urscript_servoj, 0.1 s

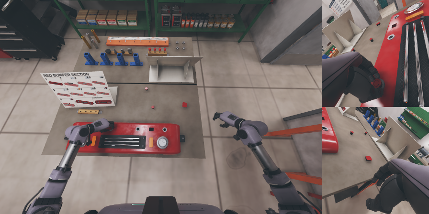R joints -20 49 114 58 -50 -22, 390 -391 142, 3 1 -100, 82 57 3, 40, tips 15 19 124, 23 74 126, 5 75 125, -11 40 66, -27 38 59. L joints -16 40 104 69 -59 -53, 360 371 71, 0 -3 -100, -62 78 -3, 22, tips 14 -28 125, 22 -65 126, 5 -65 125, -12 -41 60, -27 -39 55. Torso joints 668. Base. Head 0 69. Camera 216 0 875, 36 0 -93, 0 -100 0
servoj([-0.3457, 0.8483, 1.9953, 1.0136, -0.8793, -0.3826]) # right
rq_move(148) # right
set_thumb([0.015, 0.019, 0.124]) # right
set_index([0.023, 0.074, 0.126]) # right
set_middle([0.005, 0.075, 0.125]) # right
set_ring([-0.011, 0.040, 0.066]) # right
set_little([-0.027, 0.038, 0.059]) # right
servoj([-0.2794, 0.6917, 1.8079, 1.1959, -1.0246, -0.9175]) # left
rq_move(195) # left
set_thumb([0.014, -0.028, 0.125]) # left
set_index([0.022, -0.065, 0.126]) # left
set_middle([0.005, -0.065, 0.125]) # left
set_ring([-0.012, -0.041, 0.060]) # left
set_little([-0.027, -0.039, 0.055]) # left
set_torso([0.668])
set_base([0.000, 0.000, 0.0000])
set_head([-0.0014, 1.2007])

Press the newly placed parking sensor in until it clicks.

servoj([-0.3449, 0.8485, 1.9950, 1.0139, -0.8797, -0.3827]) # right
set_little([-0.027, 0.038, 0.060]) # right
servoj([-0.2936, 0.7140, 1.8432, 1.1887, -1.0120, -0.8890]) # left
rq_move(217) # left
set_thumb([0.015, -0.033, 0.125]) # left
set_index([0.022, -0.060, 0.126]) # left
set_middle([0.005, -0.062, 0.125]) # left
set_ring([-0.012, -0.040, 0.066]) # left
set_little([-0.027, -0.038, 0.059]) # left
